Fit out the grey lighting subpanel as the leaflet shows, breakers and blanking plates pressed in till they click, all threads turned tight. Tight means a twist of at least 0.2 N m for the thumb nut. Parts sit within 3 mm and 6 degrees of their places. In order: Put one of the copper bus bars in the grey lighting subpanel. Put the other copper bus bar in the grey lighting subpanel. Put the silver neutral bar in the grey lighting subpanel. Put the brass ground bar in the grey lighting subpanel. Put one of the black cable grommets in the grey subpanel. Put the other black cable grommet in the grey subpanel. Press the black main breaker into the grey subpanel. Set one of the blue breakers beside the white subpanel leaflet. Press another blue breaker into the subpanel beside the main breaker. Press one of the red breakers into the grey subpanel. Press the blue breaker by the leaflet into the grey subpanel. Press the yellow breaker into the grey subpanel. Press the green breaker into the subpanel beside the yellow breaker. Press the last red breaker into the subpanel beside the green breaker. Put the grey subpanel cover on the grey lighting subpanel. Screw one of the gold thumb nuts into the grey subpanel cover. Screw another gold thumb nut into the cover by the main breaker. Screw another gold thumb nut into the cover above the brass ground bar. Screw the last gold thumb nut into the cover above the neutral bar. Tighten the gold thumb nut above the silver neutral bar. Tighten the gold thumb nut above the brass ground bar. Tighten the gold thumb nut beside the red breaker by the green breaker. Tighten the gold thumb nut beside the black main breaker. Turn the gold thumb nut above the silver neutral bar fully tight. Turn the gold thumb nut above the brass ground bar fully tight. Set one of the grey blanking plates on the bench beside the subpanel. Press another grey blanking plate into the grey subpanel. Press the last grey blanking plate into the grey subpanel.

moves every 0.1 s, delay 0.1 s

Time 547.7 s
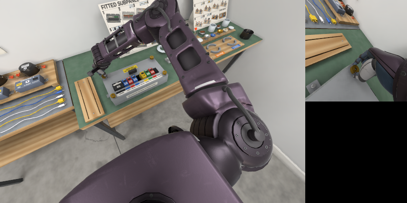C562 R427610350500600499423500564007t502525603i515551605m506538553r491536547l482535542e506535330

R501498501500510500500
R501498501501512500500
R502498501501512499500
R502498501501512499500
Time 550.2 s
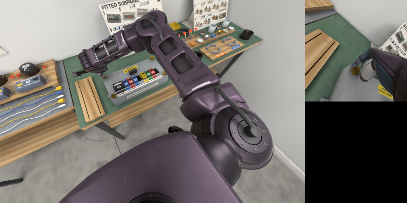C562 R426610351500600500465500594000t492530600i516546604m506538553r491536547l482535542e500542329

R506498501500484499500t521511501i499492497
R505499501500481499500t519508501i499492497
R505499501500485499500t518507501i499493498r500500501l500500501
R505499501500492499500t516507501i499494498m500500502r500499502
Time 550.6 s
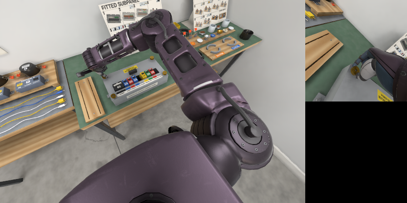C562 R426610351500600500445500584005t496526602i515549606m506538553r491536547l482535542e504542331

Rt514507501i499494498m500500503r500499503l501499502
Rt514506501i499494498m500499504r500499503l501499503
Rt514506501m500499503r500499503l501499503
Rt508504500i501495499m500500502l500500501
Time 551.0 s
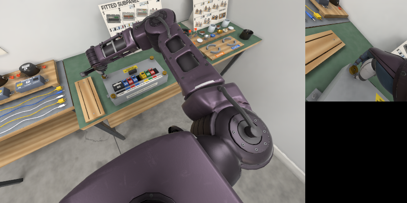C562 R427610351500600500442500581007t502525604i513552606m506537556r491535550l482534545e505542331

Rt500501500i501498500m500501499r500500499l500500499
Rt496499499i500501500m500500498
Rt497497499i500503499m500500498
Rt498494499i499504499m500500499
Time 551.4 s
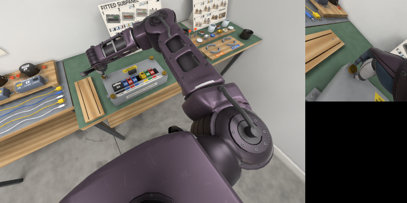C562 R427610351500600500442500582008t500525603i514554607m506537556r491535550l482534545e504542331

Rt506488501i500511499m500500502r500500502l500500501
Rt509492501i499509499m500500505l500500503
Rt510496501i499506500
Rt507500500i499501500m499500505r500500502
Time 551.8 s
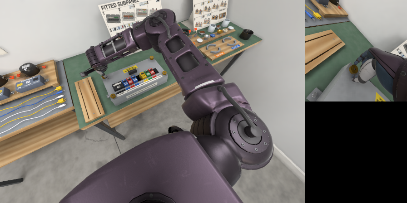C562 R427610351500600500442501582023t506515604i513563605m506537558r491535551l482534546e504542331

Rt505501500i500499500l500500501
Rr500500502l500500501
Rl500500501
Rr500500502
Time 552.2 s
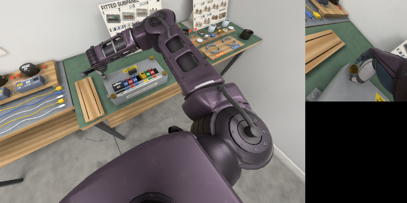C562 R427610351500600499442501582022t512516604i513563605m505537562r491535554l481534548e504542331

Rl501500501
R500497499
R501487500r500499501
R505477502500498500500l500499501e509484501
R522478511500491500500e529483506
R541487522500484500500e549490510
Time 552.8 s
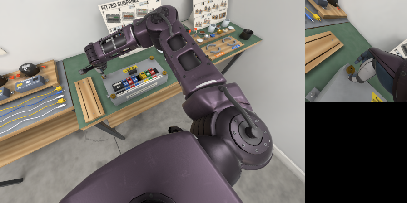C562 R429604352500600500440501580022t512516604i513563605m505537562r491534555l482533550e509537332

R554494530500479500500e560497510
R558498532500477500500e561502506
R557499532500477500500e555505502
R557499531500477500500
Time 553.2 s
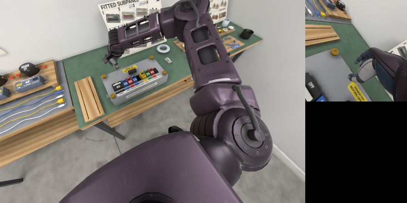C562 R450602364500600500420500560022t512516604i513563605m505537562r491534555l482533550e533537334

R556499531500477500500
R557499532500477500500
R557500532500477500500
R557500532500477499500
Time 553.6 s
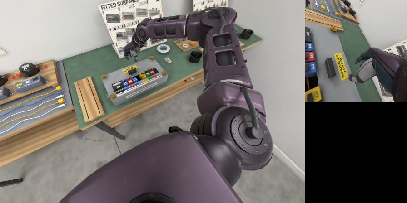C562 R473602377500600499406500533022t512516604i513563605m505537562r491534555l482533550e548545332

R554500530500478499500
R548500526500480500500
R531506517501486500500
R514512507501493500500
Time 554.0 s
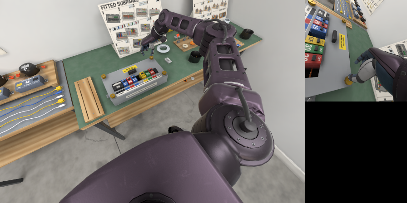C562 R494602389500600499400500505022t512516604i513563605m505537562r491534555l482533550e547551332

R503510500
R500504498500499499500
hold
hold
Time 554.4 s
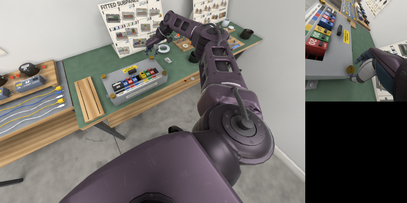C562 R496605390500600499400500501022t512516604i513563605m505537562r491534555l482533550e546553333

hold
R499504498
R499509497e500502500
R500510498e498502501
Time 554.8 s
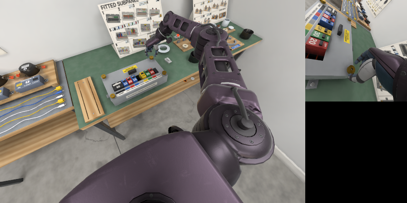C562 R496607389500600499400500501022t512516604i513563605m505537562r491534555l482533550e545553333

R500507499
hold
R499501498
hold
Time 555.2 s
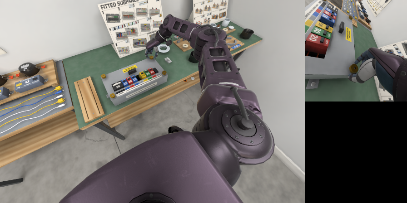C562 R496609390500600499400500501022t512516604i513563605m505537562r491534555l482533550e545554333

hold
Rt500511500i500489500
hold
R500499499t500511500i500488500
Rt501505498i501494498
Rt502519493i503480492m500500498r500500498l501500498
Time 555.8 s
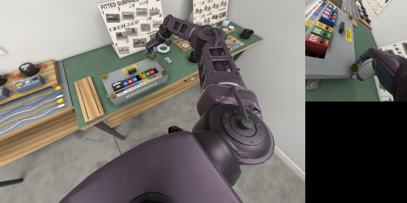C562 R496609390500600499400500501012t512523605i512556606m505537562r491534555l482533550e545554333

Rt504531485i506469483m500500497
Rt505534483i507467482r500500497
R500499499t506535483i507467482m500500497l501500498
Rm500500497r500500498
Rr500500498l501500498
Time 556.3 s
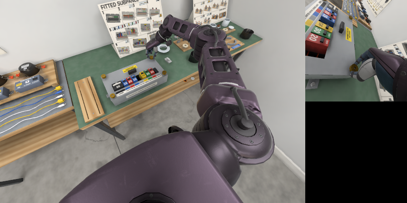C562 R496609390500600499400500501009t511524604i513554605m505537558r492534552l483533547e545554333

Rm500500497r500500498l500500498
hold
Rm500500498r500500498l500500498
R500499499500502500500m500500498r500500498
R500499499500509500500
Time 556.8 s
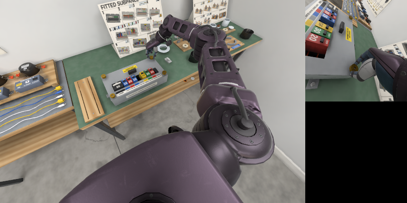C562 R496609390500600499400500502009t511524604i513554605m505537554r492533550l482533544e545554333

R500499499501517500500
R500499499501521500500
R500499500500521500500t509535482m500501499r500501499l500501499
R500499500500520500500
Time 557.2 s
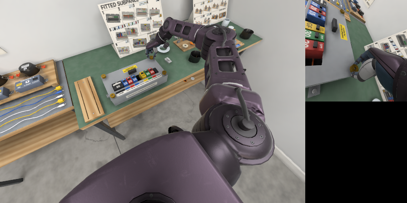C562 R495609390500600499403501526009t507525603i514554605m505537553r492533549l482533544e552552331

R500499501501519500500
R500499501501517500500t515535482r500501499l500501500
R500498501500515500500e505490499
R500499500500510500500
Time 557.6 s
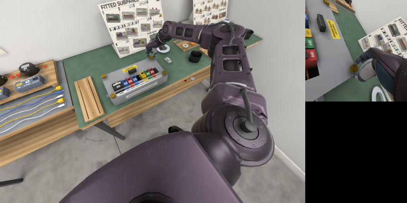C562 R496609390500600500412500548008t507525603i514553605m505538553r492535548l482534543e556549330

R499498497
Rt515534482i506469483r499501499l500501499
hold
hold
R499499497500505500500t516534482r500501500
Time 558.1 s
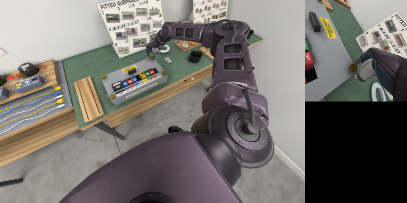C562 R496609390500600500414500551008t507526603i513553605m505538553r491536547l482535542e556548329

R499499497500510500500
R499498497500513500500
R498498496499513500500t517534482i506469484
R498499496499512499500
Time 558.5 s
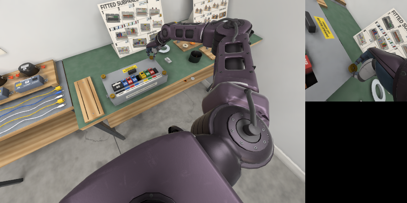C562 R496609390500600500421500561007t506526603i513553605m505538553r491536547l482535542e557545329

R498499496500511499500t519534481
R498499496500511499500
R499498496500510500500e499493500
R499498496500507500500e499494500
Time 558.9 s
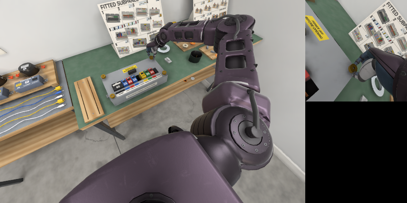C562 R496610390500600500431500572006t504527602i514553605m505538553r491536547l482535542e557543329

R497498495t511530485i506468482e498497501
Rt508528485i507468481
hold
Rt510523488i507469482
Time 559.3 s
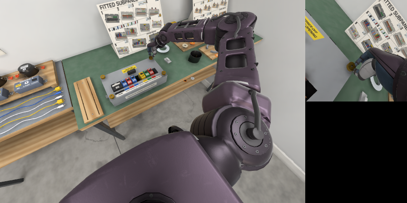C562 R496610390500600500434500575000t507543597i513549604m505538552r491536547l482535542e556542328

R497496490t506506497i505474485
R499493491t506503499i505478488
R499490491t506500501i504480490
R498487492t506498502i503482491
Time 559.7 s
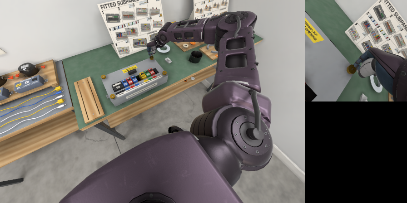C562 R496609390500600500434500575000t508548595i513548604m505538552r491536547l482535542e557542328

R499487492t506496503i503484493
R501492496t504483508i498507503m500498510r500498509l501497508
R500496500t504485507i498511505
R499499501i498510504r500498507
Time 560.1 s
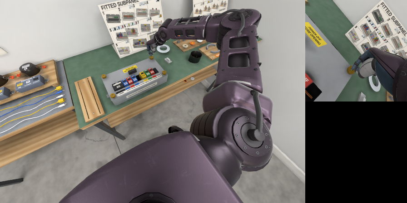C562 R496605390500600500434500575000t508540600i515542603m505536557r492535551l482533546e557541330

Rm500500502r500500502l500500502
Rm500500501
hold
hold
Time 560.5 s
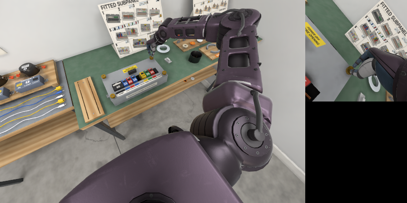C562 R495605390500600500434500575001t512529604i514549605m505536562r492534555l482533550e557541329

R500499499500499500500t500499500i499502500
R500498499500495500500t500487500i499513500
R500497499500491500500i499513500
R500497499500489500500
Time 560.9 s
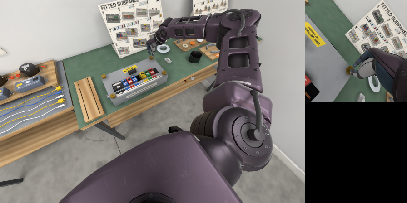C562 R495604390500600500431500572009t512524605i513555605m505536563r492534555l482533550e558541329

R500496499500488500500
R500496499500487500500
R500497498500487500500
R500497499501487500500
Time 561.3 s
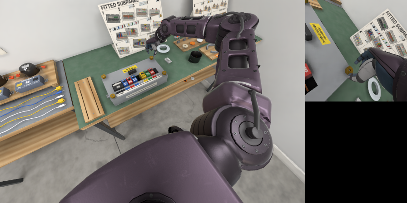C562 R496603390500600500419501559020t512516604i513562605m505536563r492534555l482533550e558544329

R500497499501487500500
R500497499500488500500
R499499499500489500500
R499502499500493500500
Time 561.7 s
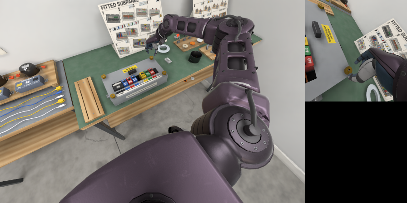C562 R496602390500600500410500544021t512516604i513562605m505536563r492534555l482533550e556546330

R499505498500496500500
R500506498
R500506499500499500500
R500503499
